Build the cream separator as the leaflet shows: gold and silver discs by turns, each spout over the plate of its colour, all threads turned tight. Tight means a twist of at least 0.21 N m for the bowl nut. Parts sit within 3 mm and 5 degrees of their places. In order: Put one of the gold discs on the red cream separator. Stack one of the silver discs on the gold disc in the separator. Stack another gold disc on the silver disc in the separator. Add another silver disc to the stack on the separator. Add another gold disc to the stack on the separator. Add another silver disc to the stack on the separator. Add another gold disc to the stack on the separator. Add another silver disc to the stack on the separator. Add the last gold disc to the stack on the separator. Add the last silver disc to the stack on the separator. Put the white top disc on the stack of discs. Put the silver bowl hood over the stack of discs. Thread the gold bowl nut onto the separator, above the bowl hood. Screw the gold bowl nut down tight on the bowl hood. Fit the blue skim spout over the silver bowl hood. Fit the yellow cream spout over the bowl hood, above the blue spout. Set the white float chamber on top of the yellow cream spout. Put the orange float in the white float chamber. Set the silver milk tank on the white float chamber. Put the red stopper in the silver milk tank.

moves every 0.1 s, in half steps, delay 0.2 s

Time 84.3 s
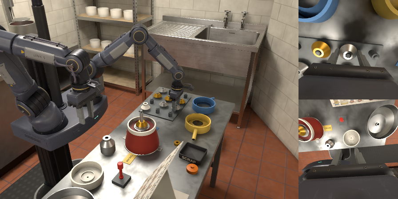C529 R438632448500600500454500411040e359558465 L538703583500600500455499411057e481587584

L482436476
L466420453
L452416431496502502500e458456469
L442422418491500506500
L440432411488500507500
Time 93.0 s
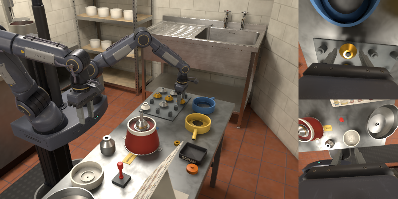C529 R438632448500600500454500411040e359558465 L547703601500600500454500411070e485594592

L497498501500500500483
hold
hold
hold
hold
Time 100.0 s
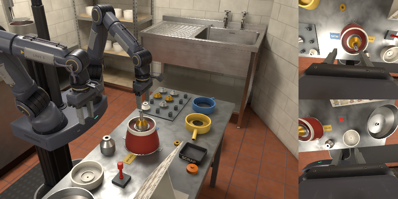C529 R438632448500600500454501411040e360558465 L491653515501600500454500411070e439559565

L540532619500500500500
L539542618
L540548616
L539554613
L537558610
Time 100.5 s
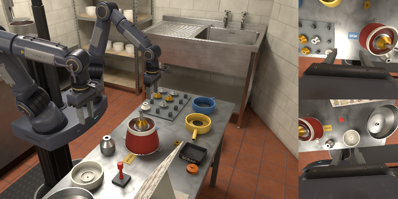C529 R438632448500600500454500411040e360558465 L503661549500600500454500411070e443558581

L535562608
L535564606
L534568603
L533572597
L528574587
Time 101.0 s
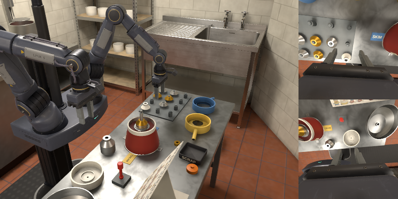C529 R438632448500600500454500411040e360558465 L514678578500600500454500411070e455564586

L523576573
L513564545
L503546517
L499522502
L498506499
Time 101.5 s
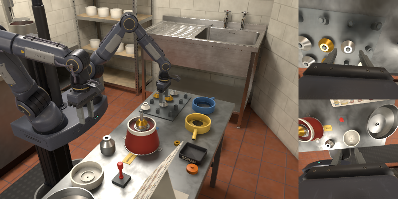C529 R438632448500600500454500411040e359558465 L519695593500600500454500411070e469574589

hold
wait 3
L497500498
hold
hold
hold
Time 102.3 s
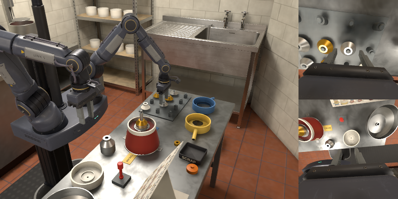C529 R438632448500600500454500411040e360558465 L519696592500600500454500411070e469574589

L497514501
L497530501e531530482
L497538501e537534481
L499532502
L496520502
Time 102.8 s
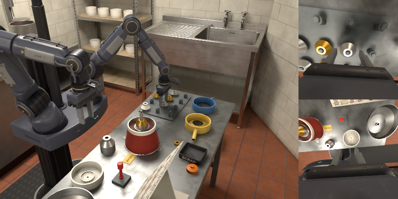C529 R438632448500600500454500411040e360558465 L519700592500600500454500411070e471576588

L497508501500500500500
hold
L497500501500500500483
hold
hold
hold
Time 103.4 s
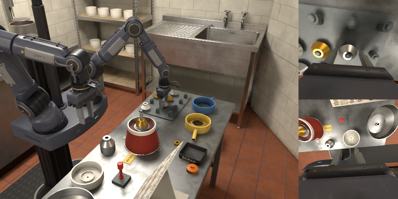C529 R438632448500600500454500411040e360558465 L519703592500600500454500411070e474579588

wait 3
L497500501500500500495
hold
hold
L498484499
L496462495
L489436473
